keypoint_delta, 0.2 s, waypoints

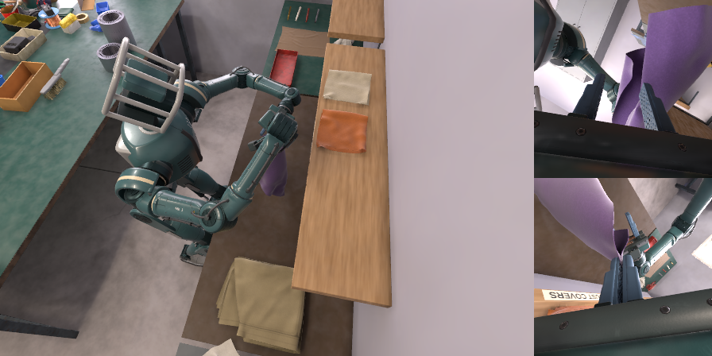R 23 719 622, -8 78 62, -72 -47 50, 2. L 6 909 760, -50 20 -85, 86 24 -45, 45. Base. Camera 1929, 0 85 53, 100 0 0

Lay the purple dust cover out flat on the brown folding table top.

R500500500503502498497498502 L492500503499498501510502493 B500500500
